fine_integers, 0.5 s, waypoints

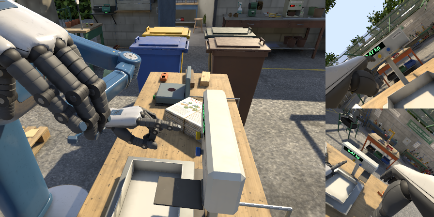R 621 -485 552, 0 0 -100, 100 0 0, 136, tips 21 -15 175, 30 148 177, 6 149 178, -18 150 173, -40 147 146. L 718 -194 247, 62 1 -78, -78 0 -62, 16, tips 35 -86 162, 37 -194 148, 7 -54 149, -14 -51 144, -39 -106 155. Camera 840 -755 731, -13 85 -51, 99 14 -2
62110,-48521,55179,-22207,-22193,14,13630,2120,-1548,17527,2994,14844,17698,561,14914,17795,-1781,14968,17270,-3990,14700,14588,71764,-19426,24662,-18363,18214,-6313,1587,3493,-8648,16184,3719,-19362,14827,719,-5369,14947,-1403,-5079,14438,-3905,-10610,15540

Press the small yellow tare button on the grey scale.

62127,-48501,55158,-22210,-22203,-4,13630,2119,-1548,17527,2995,14843,17699,560,14914,17796,-1782,14967,17270,-3990,14700,14588,74492,-21460,23450,-18195,18091,-6616,2051,3454,-8666,16136,3752,-20380,13731,718,-5360,14935,-1425,-5100,14471,-3935,-10693,15503
